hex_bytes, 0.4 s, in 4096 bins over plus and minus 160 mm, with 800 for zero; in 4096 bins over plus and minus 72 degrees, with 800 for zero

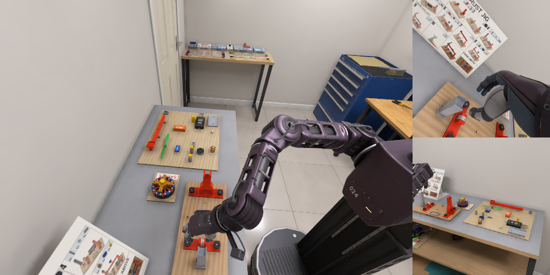R 6 575 215, 1 100 3, -99 0 13, 34, tips 12 16 104, 20 62 105, 5 62 105, -8 34 56, -18 33 50. Base. Camera 1614, 3 66 75, 100 -4 0

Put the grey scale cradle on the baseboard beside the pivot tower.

7D081B80780280380094E8008008008008008008008008008008008008008008008BF3AE72D
